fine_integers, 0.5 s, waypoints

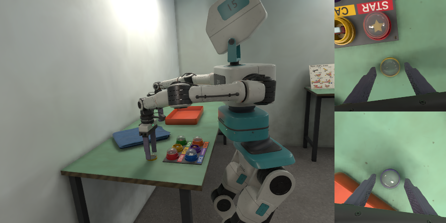R 456 -677 29, 0 0 -100, 22 -98 0, 73. L 507 15 29, 0 0 -100, 32 95 0, 73. Base. Camera 415 1025 485, -1 -97 -24, -100 3 -9
45642,-67684,2885,-31190,-3496,70,7300,50708,1459,2861,5119,30978,31,7277,0,0,0

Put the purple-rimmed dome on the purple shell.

45738,-67609,1788,-31198,-3508,34,7300,50684,1448,1779,5108,30961,5,7277,-8,-1,-3
